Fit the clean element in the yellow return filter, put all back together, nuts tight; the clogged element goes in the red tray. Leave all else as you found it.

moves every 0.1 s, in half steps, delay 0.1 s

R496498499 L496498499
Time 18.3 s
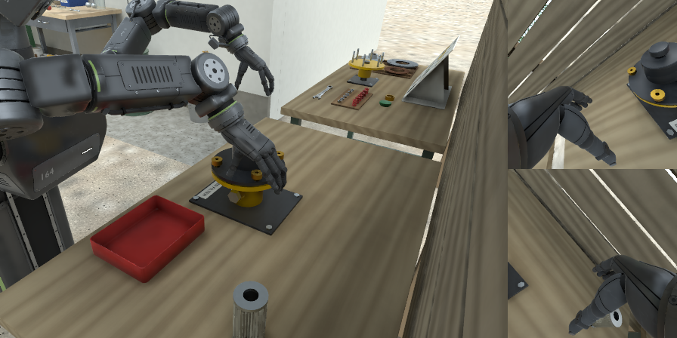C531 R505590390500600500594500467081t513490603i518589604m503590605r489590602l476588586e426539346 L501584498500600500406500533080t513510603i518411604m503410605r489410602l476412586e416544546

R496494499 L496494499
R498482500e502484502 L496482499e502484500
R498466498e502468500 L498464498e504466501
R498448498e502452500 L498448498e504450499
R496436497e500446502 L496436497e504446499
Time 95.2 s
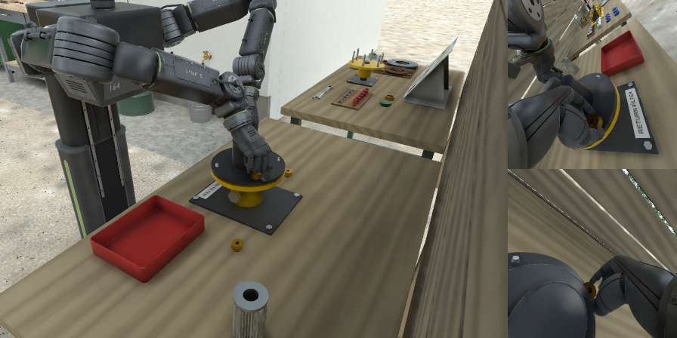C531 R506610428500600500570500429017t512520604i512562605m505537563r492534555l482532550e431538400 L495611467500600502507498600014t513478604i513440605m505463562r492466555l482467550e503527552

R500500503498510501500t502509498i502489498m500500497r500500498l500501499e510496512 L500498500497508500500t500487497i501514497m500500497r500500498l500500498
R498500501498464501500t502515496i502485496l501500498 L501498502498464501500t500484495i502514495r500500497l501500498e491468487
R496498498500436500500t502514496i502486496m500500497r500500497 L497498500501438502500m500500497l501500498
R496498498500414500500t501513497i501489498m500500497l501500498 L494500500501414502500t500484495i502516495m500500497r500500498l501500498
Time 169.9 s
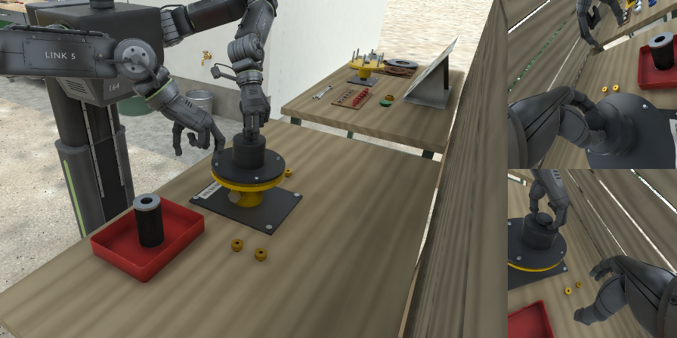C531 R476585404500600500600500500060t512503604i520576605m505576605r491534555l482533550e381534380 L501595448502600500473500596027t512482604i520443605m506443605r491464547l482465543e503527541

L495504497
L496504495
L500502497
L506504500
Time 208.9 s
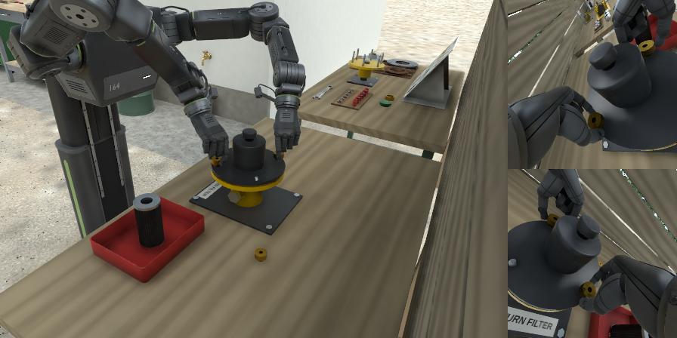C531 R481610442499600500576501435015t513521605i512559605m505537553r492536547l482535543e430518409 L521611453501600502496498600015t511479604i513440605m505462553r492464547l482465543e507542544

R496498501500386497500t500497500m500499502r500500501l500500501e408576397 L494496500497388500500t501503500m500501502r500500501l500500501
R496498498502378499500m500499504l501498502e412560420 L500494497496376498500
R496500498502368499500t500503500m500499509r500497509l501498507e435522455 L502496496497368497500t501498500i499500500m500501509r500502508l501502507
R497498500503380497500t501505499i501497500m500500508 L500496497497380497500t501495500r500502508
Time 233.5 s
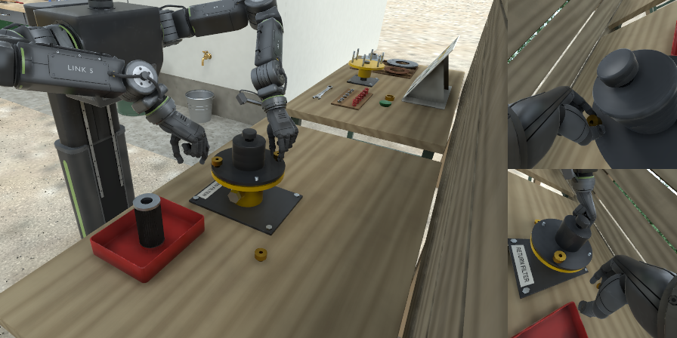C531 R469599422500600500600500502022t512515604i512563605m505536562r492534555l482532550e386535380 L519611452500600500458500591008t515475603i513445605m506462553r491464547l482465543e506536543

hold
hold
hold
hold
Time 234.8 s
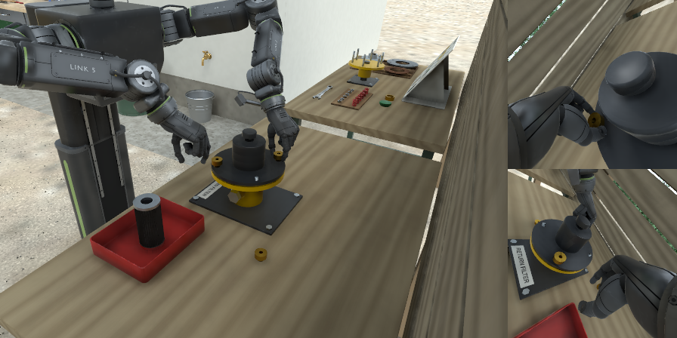C531 R470599422500600500600500502022t512515604i512563605m505536562r492534555l482532550e386535381 L520611453499600500436499576013t516478604i513441606m506462553r491464547l482465543e506536541

L497498500500394497500e487504424
L497498500500398497500t497500501i500502500m500501510r500503508l501502507e481498416
L498498501502416499500t497498502e476484423
L498498501502440499500i500503500e475476437
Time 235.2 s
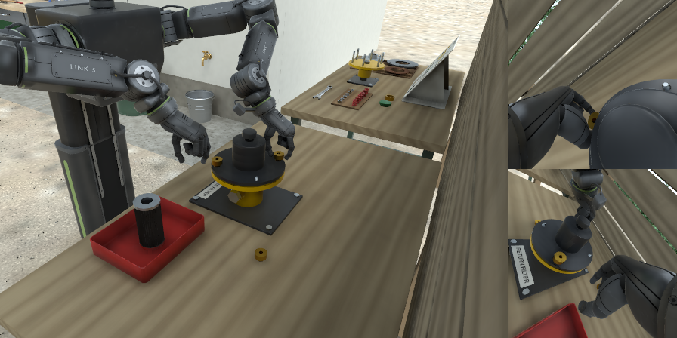C531 R470599422500600500600500502022t512515604i512563605m505536562r492534555l482532550e386535381 L520611453499600500404499526016t515481603i513440605m506463555r492465549l482466544e504536529

L498498504502466499500t499496500i500503500
Lt500501500i500503501
Lt500494499i500503500
L500498503t501484495i502513496m500500498r500499498l500500498
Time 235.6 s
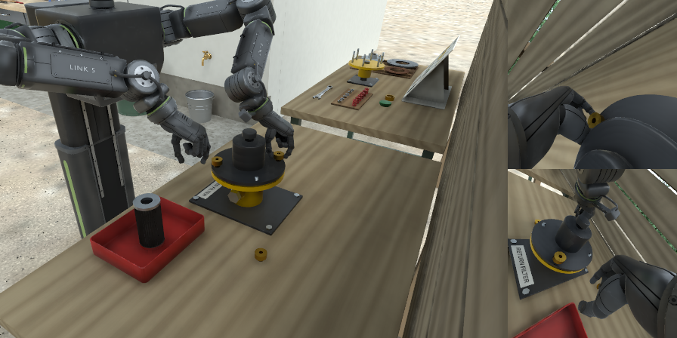C531 R470599422500600500600500502022t512515604i512563605m505536562r492534555l482532550e386535381 L520611453500600501400500500013t513479605i513442605m506464563r492467555l482467550e501533521

Lt502475491i503522491m500500497r500500497
Lt503474490i504524490
L500498503499512498500t502473490m500500497r500500498l501500498
L500498503497534500500m500500497r500500498
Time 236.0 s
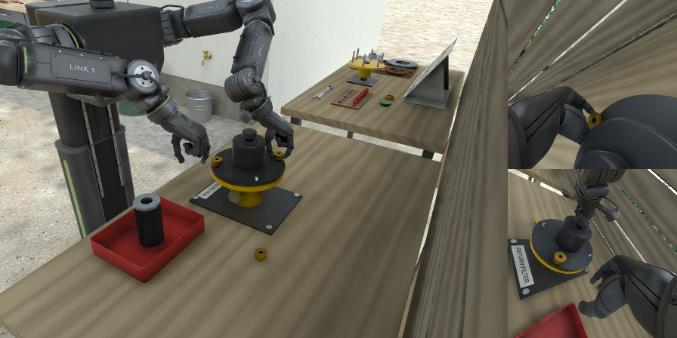C531 R470599422500600500600500502022t512515604i512563605m505536562r492534555l482532550e386535381 L520611453500600501400500499010t513477604i516444605m506464560r492467552l482467548e501533521

L498500501500498500500r500500498l501500498
Li497524490m500500497r500500498l500500498
hold
Lt501473489m500500497r500500498l500500498
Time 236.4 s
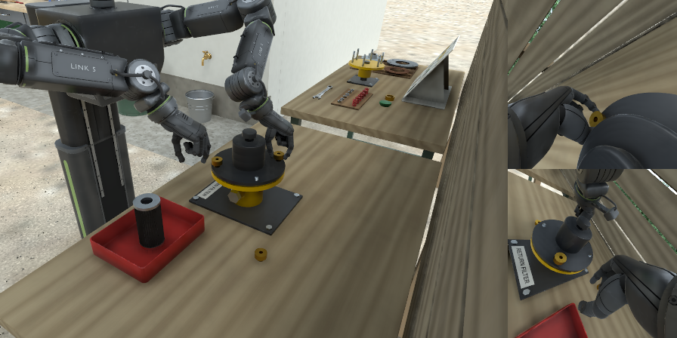C531 R470599422500600500600500502022t512515604i512563605m505536562r492534555l482532550e386535381 L520611454500600501400500500010t515477605i521445605m506463556r492467550l482467546e502534522

hold
L499498498500504500500
L497498497498520501500t503473489i495524489m500499498r500499499l500499499e502494511
L497496497497542500500
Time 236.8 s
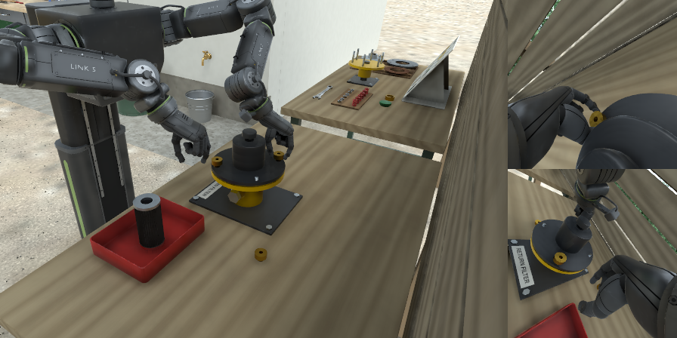C531 R470599422500600500600500502022t512515604i512563605m505536562r492534555l482532550e386535381 L520611454500600501400500500010t515477605i522445605m506463554r492467549l482467544e502534521

L497496497497558500500
L497496500497564500500
L497496500498566501500t503473489i502523491r500499499l500499499e511496546
L497496500500566500500
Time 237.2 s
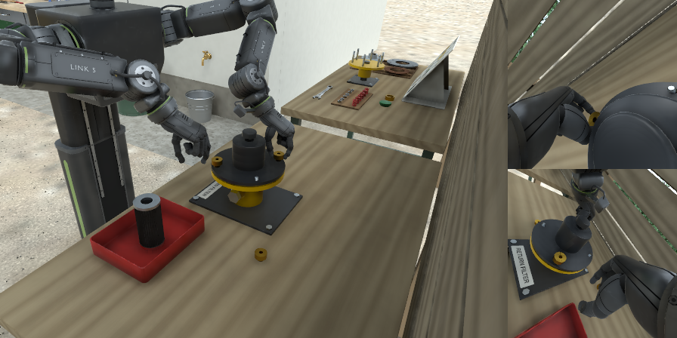C531 R470599422500600500600500502022t512515604i512563605m505536562r492534555l482532550e386535381 L520611453500600500405500531011t518476604i514444605m506462552r492466548l482466543e503533528

L496496498500568500500t498474490
L495496497499568498500t494475490r499499500
L495498497497568500500i502526489e512520548
L498498501498568501500
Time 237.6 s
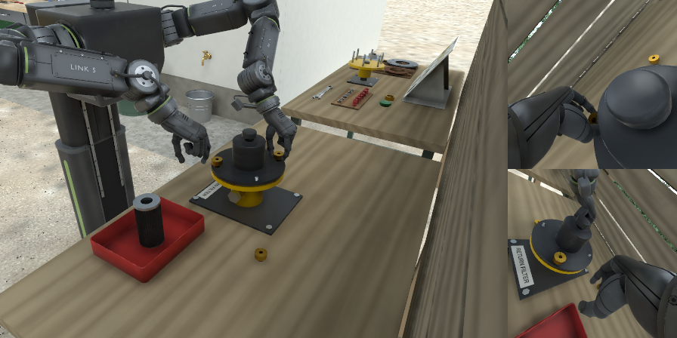C531 R470600422500600500600500502022t512515604i512563605m505536562r492534555l482532550e386535381 L520611453500600500424500565008t521474604i516444605m506462552r492465547l482465543e505532535

L500498506498568501500
L504496507500566500500e507522533
L501500504500498500500e500502497
L501500504t496479491i499521491
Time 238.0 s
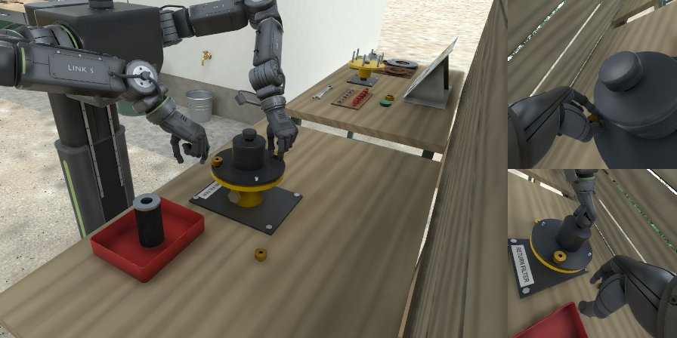C531 R469599422500600500600500502022t512515604i512563605m505536562r492534555l482532550e386535380 L519611452500600501453499588002t521470603i518448604m506462552r491464547l482465543e506535541

hold
hold
Lt495485493
Lt495488495i504521491
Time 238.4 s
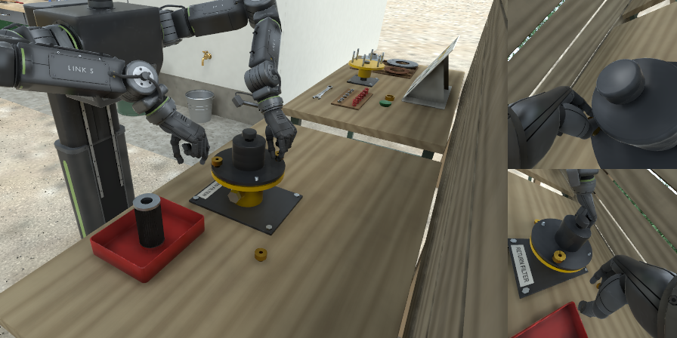C531 R469600421500600500600500502022t512515604i512563605m505536562r492534555l482532550e386535381 L519611451500600500442499581000t521456597i513450604m506462552r491464547l482465543e506535539

Rt500499500i500501500 Lt495495498
R506498500 L503498516t494500501i503516494m500500501r500500501l500500501
R519498491 L505498515t493514505i501503499m500502503r500501503l501501503
R540500476500498500500 Lt492527507i499490501m500501506r500502507l501502506
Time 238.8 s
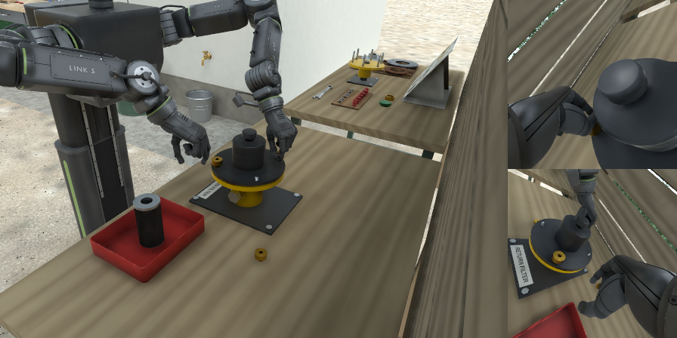C531 R470600421500600500600500502023t512515604i512564605m505536562r492534555l482532550e386535381 L519611451499600500442499581000t521454597i514450604m506463553r491464548l481465543e506534539

R563502459 Lt491531507i498487501m500502507r500501504l500501503
R582504445500496500500 L503492516t488535507i498486501m500500505
R594504435499496498500e561496513 L503484516t486537505i499493500m499499504r500500502l500500501
R599504431499496498500 L501472528500500500500t484540504i500499500
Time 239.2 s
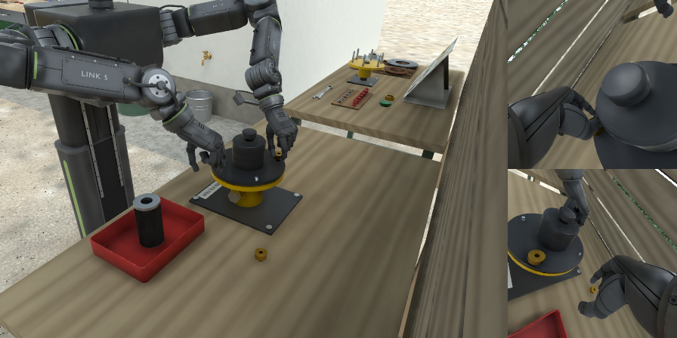C531 R481600413499600501600501504023t512515604i512564605m505536562r492534555l482532550e392535381 L519610451499600500442499581003t522466601i513437605m506464560r491466553l481467547e506534540

R600504430499496498500 L500462540498504501500t487522499i500503500m500499502
R593518430499496498500 L496466554500506500500t499499500i501500500r500500502l500500501
R583534434499496498500 L495478571500508500500t504489501i500499500l500500501e498500581
R568562447499496498500 L495490586500510500500t506488501r500500501e497514598
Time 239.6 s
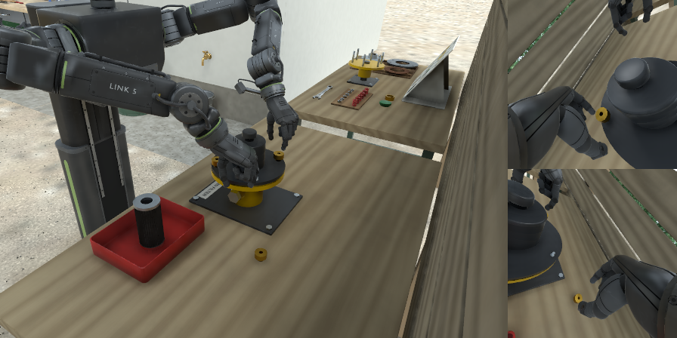C531 R498602402499600501600501507023t512515604i512564605m505536562r492534555l482532550e403536384 L519605459500600500443500582033t508495604i513437605m505463562r491466555l482467549e505531546

R551586461 L496494596500510500500l501500501
R537602473497498497500 L494502597500512500500e488528603
R528606481497498497500 L493512596500512500500e484538598
R519594486 L494538582501510502500
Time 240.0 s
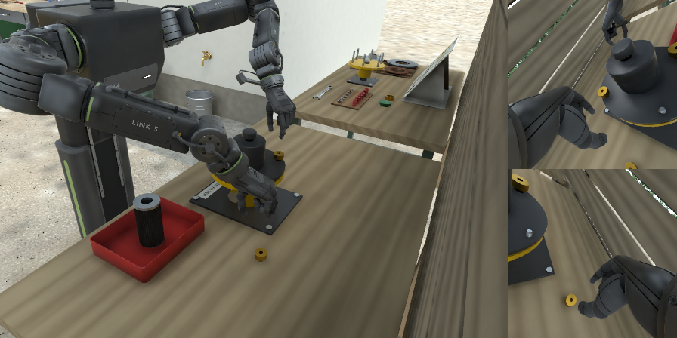C531 R507617394499600500600501509023t512515604i512564605m505536562r492534555l482532550e413546386 L519604474500600499449501586024t513486605i513436605m505463562r491466556l482467550e504533563

R512572490499498498500 L495566568501510502500
R506544492 L496592551501508502500e496568538
R502522496 L496608538502508499500
L497598527502506499500
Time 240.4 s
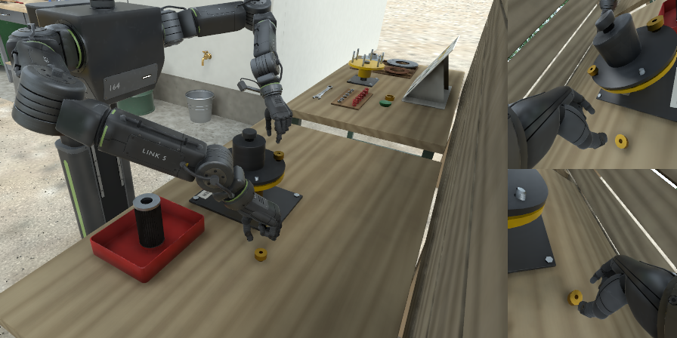C531 R510629392500600500600500510023t512515604i512564605m505536562r492534555l482532550e418555389 L518616485499600500454500589024t513486605i513436605m505463562r491466556l482467550e502542576

L497576521500504500500
L498546513
L497522505500502500500
hold
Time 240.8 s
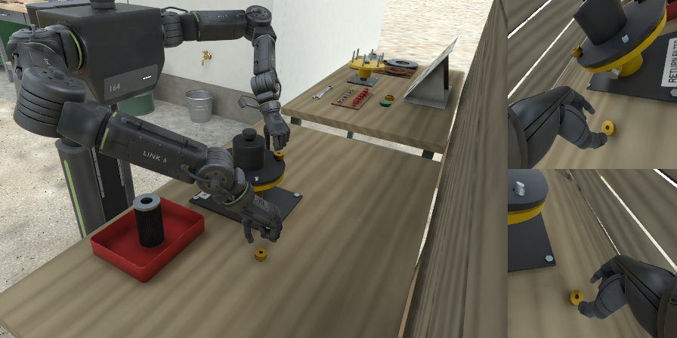C531 R510629392500600500600500510023t512515604i512564605m505536562r492534555l482532550e418556389 L518628489499600500456500590024t513486605i513436605m505463562r491466556l482467550e502551577

hold
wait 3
R496496501 L497498500
hold
hold
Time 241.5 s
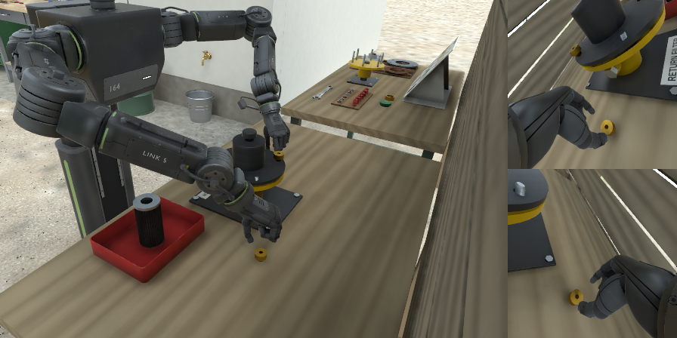C531 R510629392500600500600500510023t512515604i512564605m505536562r492534555l482532550e418556389 L518629489500600500456500590024t513486605i513436605m505463562r491466556l482467550e502551577

hold
R498512501e508504506 L499514498
R497528500 L499528498
R496544501 L500544500
R497552503t500502500i500497500 L498552501t500498500i500503500
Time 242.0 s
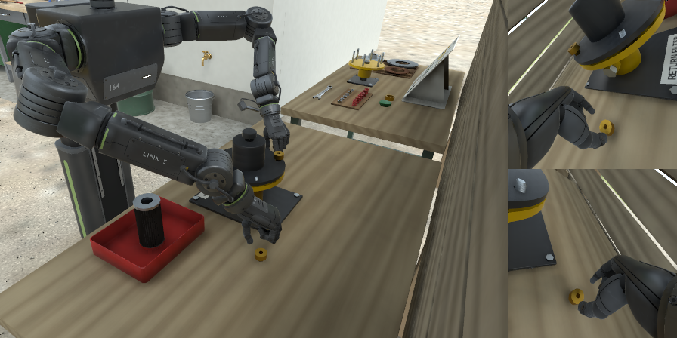C531 R510631392500600500600500510023t512515604i512564605m505536562r492534555l482532550e418557389 L518631488500600500456499590024t513486605i513436605m505463562r491466556l482467550e502552576

R497546503t500505500i500495500 L498546501t500492500i500505500
R497534503 L497536500t500490500i500505500
Ri500495500 Lt500495500i500505500
Rt500503500i500495500 Lt500496500i500505500
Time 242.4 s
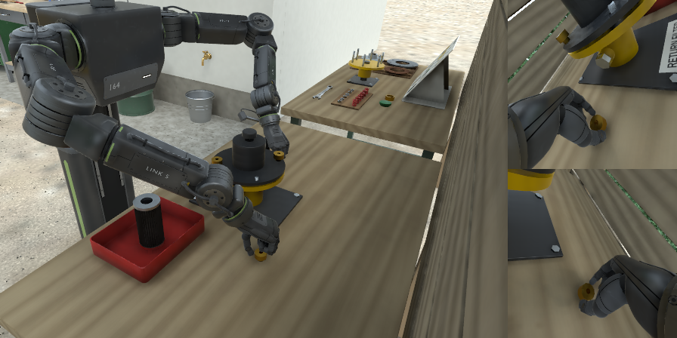C531 R510639392500600500600500510017t512518604i512560605m505536562r492534555l482532550e420562390 L518639488499600500456499590016t513480605i513440605m505463562r491466556l482467550e503557574

R497500500t500503500 L498502501t500497499i500504499r500500499
Lt501492498i501508498m500500498r500500498l500500498
Ri501497499 Li501507498m500500497r500500497
Rt501508498i502490497m500500499r500500499l500501499 Lt500492498i501508498
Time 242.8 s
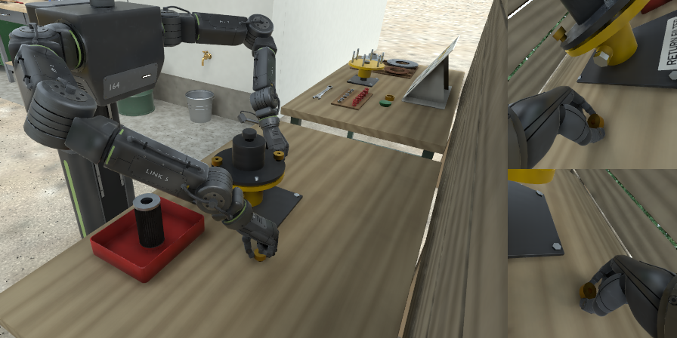C531 R510640392500600500600500510014t512520604i512557605m505536562r492534555l482532550e420562391 L518640488500600500456500590013t513478604i513442605m506463562r491466555l482467549e503558574

Rt501514496i502485495m500500497r500500497l500500498 Lm500500497r500500498l501500498
Rt502515496i502485495 Lr500500498
Rm500500497l501500498 Lm500500497r500500498l501500498
R497498503m500500497r500500498l501501498
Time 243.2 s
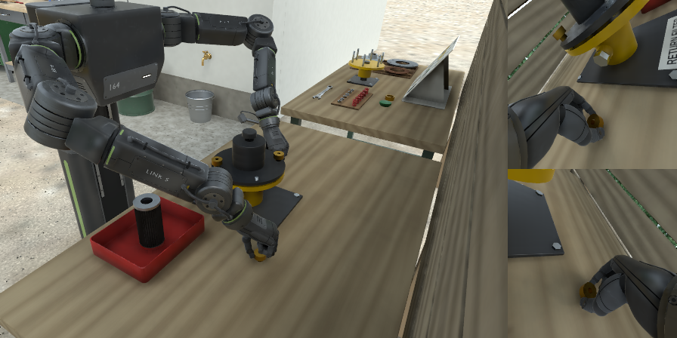C531 R510640392500600500600500510012t513522604i513555605m506536560r492534553l482533548e420563391 L518640488500600500456500590012t513477604i513443605m506463558r491466552l482467547e503558574

Rt501515496i502485496r500500498 Li501507499m500500497r500500498l500500498
Rm500500497r500500498l500500498
R498492501 L497494500
R498484501500498500500m500500497r500500498l500500498 L497484500500498500500
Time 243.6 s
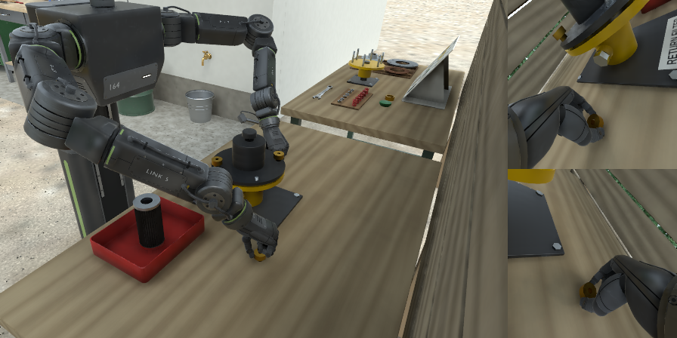C531 R510640392500600500600500510012t513521604i513555605m506536556r492534551l483533546e420562391 L518640488500600500456500590012t512477604i513443605m506463555r492467550l482467545e503558574

R498464504500492500500 L497468500499492498500m500500499r500499499l500499499
R495444507500480500500 L496450498499482498500
R495424510500466500500t502515496m500501499r500501498l500501499 L493436498499466498500
R495410512500450500500 L490428495500452500500t501491498i501509498r500499499e502482499
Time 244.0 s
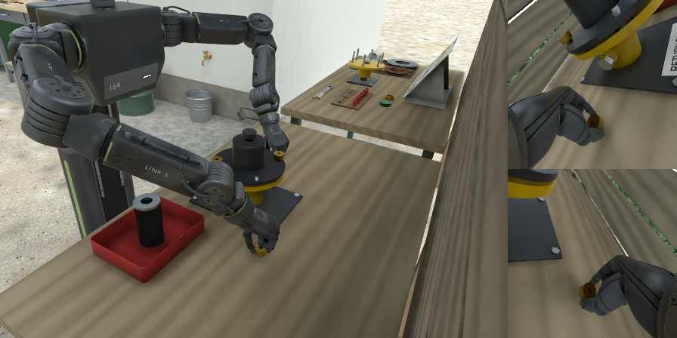C531 R510635393500600500599500514012t512521604i513555605m506536554r492534549l482533544e419561390 L518636488500600500452500588012t512477604i513442605m506463554r492466549l482466544e502556575

R497404515500440500500e503488500 L489426494500442500500t501489497i501511497m500499499l500499499
R496402517503434500500e514486507 L491424492500436500500t501488497i501513497r500499499
R497402521503430500500e529482515 L491424492500432500500t502486496i502514496r500499499
R495406525503430500500 L491424492500432500500t502485495i502515495
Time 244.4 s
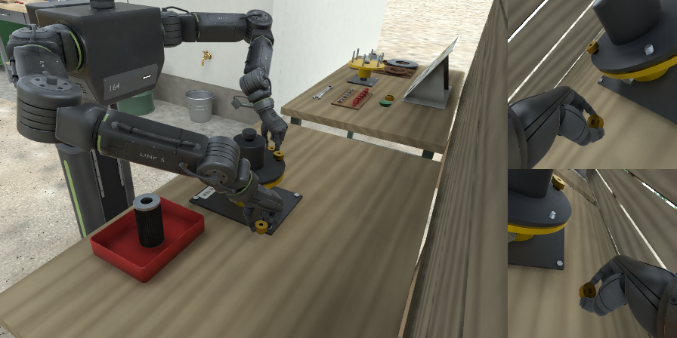C531 R509620395500600499590501544012t513521604i513555605m506537553r492534548l482534544e418558389 L517623487500600500427500569012t513477604i513443605m506462553r492465548l482465543e503553575

R494420539502430499500 L487424490502432499500t502484495i502515495e517458440
R493440559500430500500 L487426490502432499500t502483495i502516495r500499499e515436426
R490462580500430500500 L477436483502434499500e510404401
R487480598501432502500 L471452475500434500500e496376376
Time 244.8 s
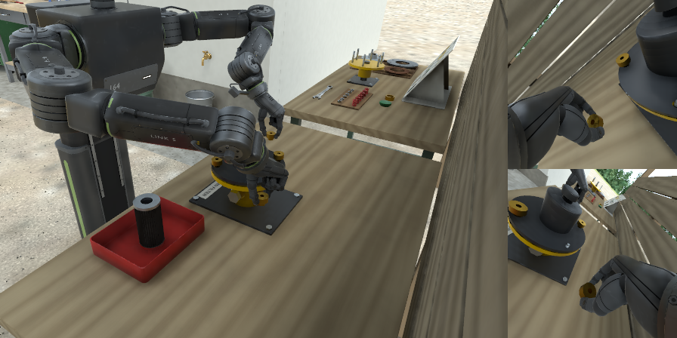C531 R509606401500600500564500577012t513521604i513555605m506537553r492534548l482534544e423555392 L516611486500600499406500534011t513477604i512444605m506462553r492464547l482465543e505547567

R486492607501434502500 L462466465503432500500e481364353
R486496610501436502500e545496537 L453480458503430500500e462378337
R487498595500444500500e543492537 L447488453502430499500e449404333
R489498573500456500500e536488532 L441494450502432499500e440428341
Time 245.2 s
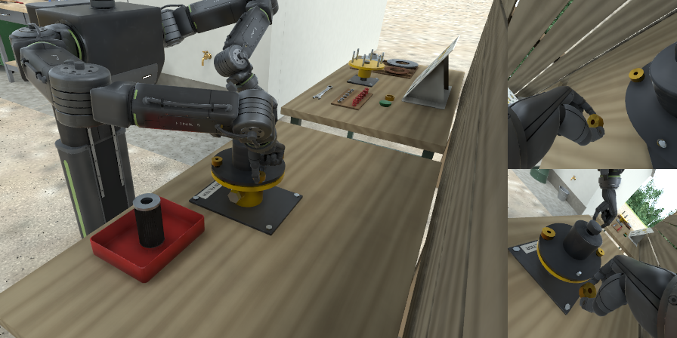C531 R507604418500600500529500596012t513521604i513555605m506537553r492534548l482534544e429555397 L510604480500600500400499496011t513476604i513443605m506462553r492463547l482465543e503526545

R492498546500472500500e525490523 L442496447502434499500e434448356
R495498525 L443498449502436499500e433466373
L451498455500444500500e441480398
L461498467500458500500t501484495e454488429
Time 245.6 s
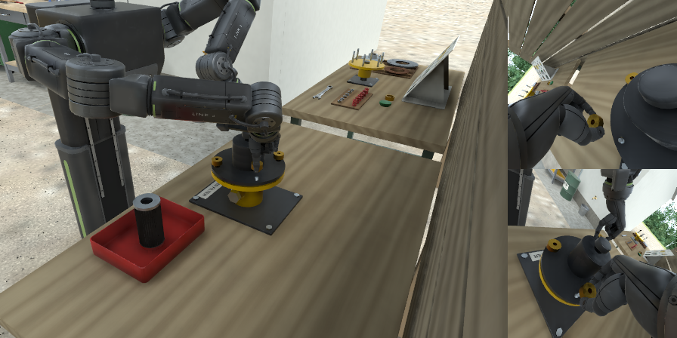C531 R506604428500600500509500600012t513521604i513555605m506537553r492534548l482534544e433553401 L500604471500600500410501457011t513476604i513443605m506462553r492463547l482465543e493515520

L475498480500474500500e471494457
hold
hold
hold
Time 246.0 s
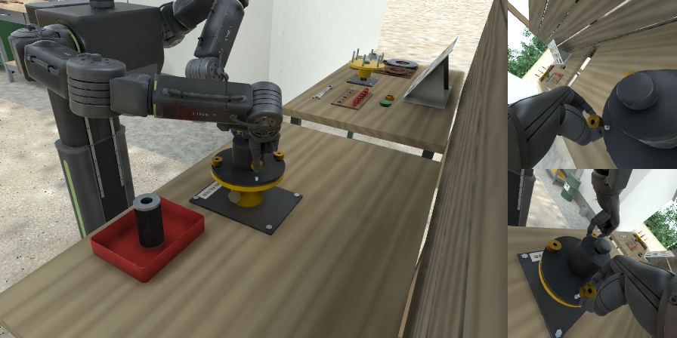C531 R506604428500600500508500600012t513521604i513555605m506537553r492534548l482534544e434552401 L495604466501600501420501440011t513476604i513443605m506462553r492463547l482465543e486514510

L497498503498500501500
hold
R497500503 L498500501
R497508503 L501508502e498504491
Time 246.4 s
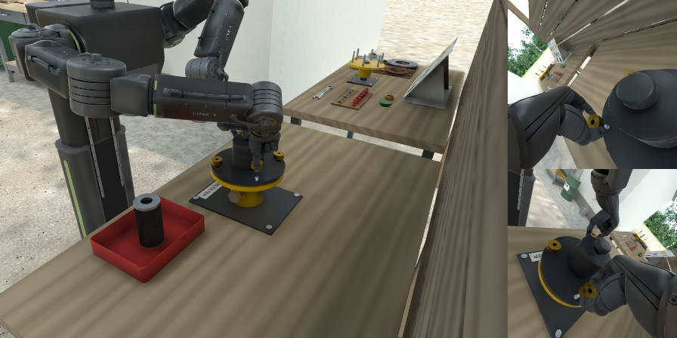C531 R506604428500600500509500600012t513521604i513555605m506537553r492534548l482534544e434552401 L495604466500600500420500440011t513476604i513443605m506462553r492463547l482465543e486513510

R498518504 L503518503e495506485
R498524504 L503524503
R498528504 L501528502
R498522504 L501522502t500484495
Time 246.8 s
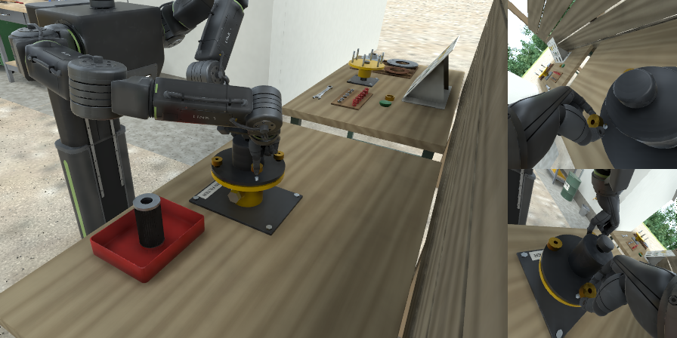C531 R506606428500600500509500600012t513521604i513555605m506537553r492534548l482534544e434554401 L495606466500600500420500440011t513476604i513443605m506462553r492463547l482465543e486514508

R498514504500508500500 L500514503500508500500
R498506501499546498500 L498506504500546500500
R497502500499590498500e440476446 L498502504500590500500e504492517
R497500500499624498500 L497502505500622500500e541498573
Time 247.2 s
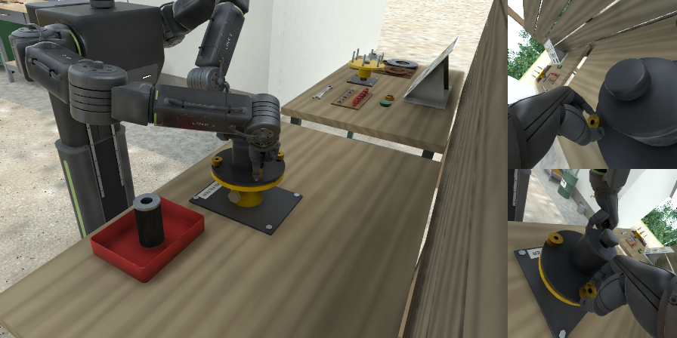C531 R506610428500600500516500599012t513521604i513555605m506537553r492534548l482534544e432555400 L496610466500600500416500446011t513477604i513444605m506462553r492463547l482465543e486515508

R497500500500634500500 L497500505500634500500e563518604
R498500501503622497500 L497500505500624500500
R498500504503606497500e492390515 L498500507499608498500e556532605
R497500503503592497500 L497500505499594498500t498484495e554546606
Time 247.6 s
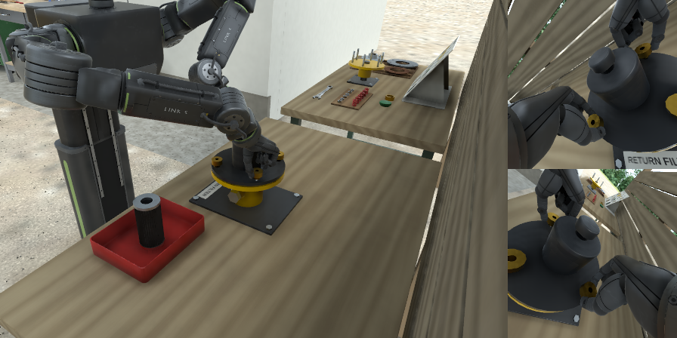C531 R506610428499600498578502563011t513523604i512556605m506537553r492534548l482534544e422544392 L495610466500600501401500515011t515477604i513445605m506462553r492463547l482465543e494515522

R496500501503588500500e521408546 L498500507498590501500e554562615
R495500504503588500500e515464524 L500500506498590501500e544568615
R497500503502592499500e511514504 L500500506497592500500e534570610
R498500501499602498500 L500500506499600498500e522564602
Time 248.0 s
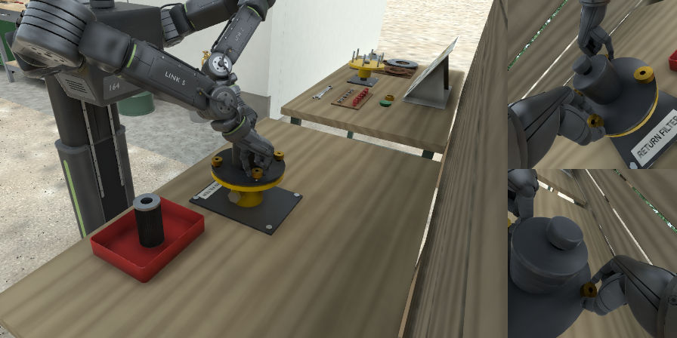C531 R506610428499600500599501514011t512523604i512556605m506537553r492534548l482534544e424528397 L495610466500600501423499564011t515477604i513444605m506462553r492463547l482465543e502524539

R498500501499616498500 L500502506500616500500e511544586
R498500501499618498500 L500502506498618501500t497484495
R498500501499606498500 L501500504496606501500e493486517
R498500501499592498500e553502552 L506498500494590500500e502512511
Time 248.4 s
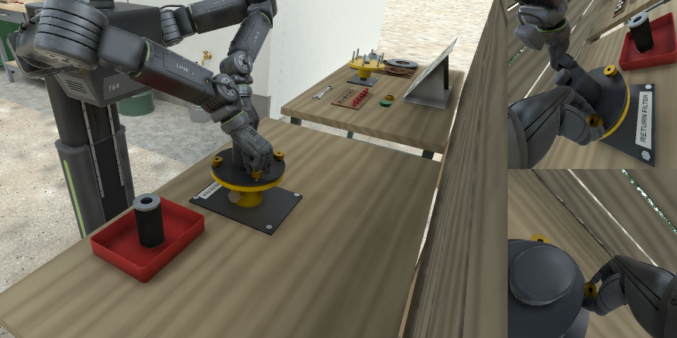C531 R506610428500600501588501453011t512523604i512556605m506537553r492534548l482534544e429531401 L494610467500600502477498597010t513475604i513443605m506462553r492463547l482465543e504530554

R498500501498582501500 L506498498494578500500t499487496i503518494e514560519
R497496503498558501500 L504494499496556501500
R498492501 L503492500
R498492501 L502490499
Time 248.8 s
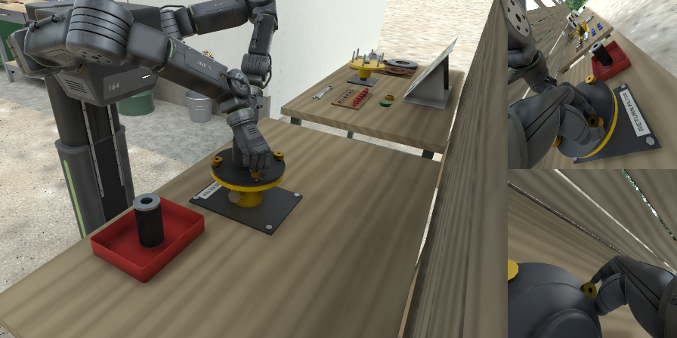C531 R506610428500600500556500417012t512523604i512556605m506537553r492534548l482534544e437531409 L495610467500600500524500597011t514476604i513444605m506462553r492463547l482465543e505535556

hold
R497492503500502500500
Lt497484495i502516495
L500492500499500498500
